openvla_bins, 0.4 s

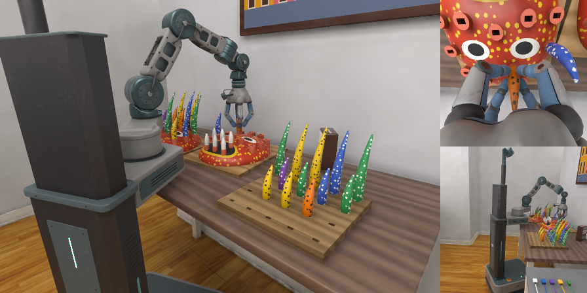R 85 -104 1181, 4 94 33, -4 -33 94, 23, tips 0 -21 156, 21 0 157, 0 21 158, -20 0 157. Base. Camera 1203, -3 -95 -32

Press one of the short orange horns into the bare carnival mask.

127 93 118 126 128 129 47 128 126 129 131 128 128 128 131 128 125 128 128 128 128 128
